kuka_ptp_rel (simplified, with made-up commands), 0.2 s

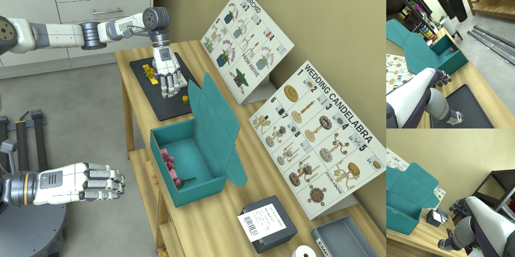R joints 99 55 -88 120 38 -38 62, 597 -90 1079, 55 34 -76, 64 41 64, 74, tips 15 2 125, 21 91 126, 4 91 126, -13 92 122, -27 92 108. L joints 39 57 -8 93 85 -93 -32, 532 398 940, 0 0 -100, -67 74 0, 82, tips 15 2 124, 21 -95 126, 4 -95 125, -13 -96 122, -28 -96 106. Torso joints 594. Base. Camera 823 -368 1718, -12 62 -77, 94 33 11

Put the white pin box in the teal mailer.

R: GRIP(74.6)
L: PTP_REL {A1 -0.08, A2 1.48, A3 0.95, A4 -7.68, A5 0.93, A6 -0.24, A7 -7.97}
